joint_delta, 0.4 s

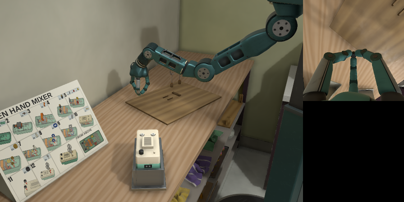R joints -36 46 65 -12 -71 -164, 580 340 103, 4 1 -100, -94 -35 -4, 11, tips 0 -14 152, 11 7 152, -13 7 152. Torso joints 665. Base. Camera -552 998 702, 75 -49 -45, -55 -84 -1

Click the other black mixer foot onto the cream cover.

R389454646430377577489t500508496i489494494m510494494 B500500500
